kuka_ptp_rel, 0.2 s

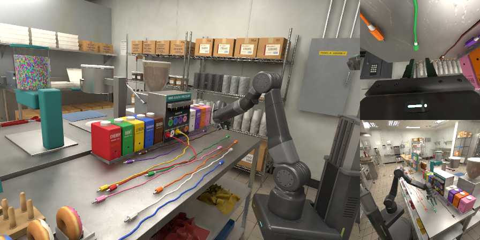R joints 49 33 88 -55 54 101, 291 -544 79, -33 -63 -71, 89 -46 0, 27. Torso joints 340. Base. Camera 508 891 471, 7 -97 -25, -99 -9 7

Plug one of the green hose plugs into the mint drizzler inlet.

PTP_REL {A1 1.49, A2 0.75, A3 -1.29, A4 0.70, A5 1.53, A6 0.58}
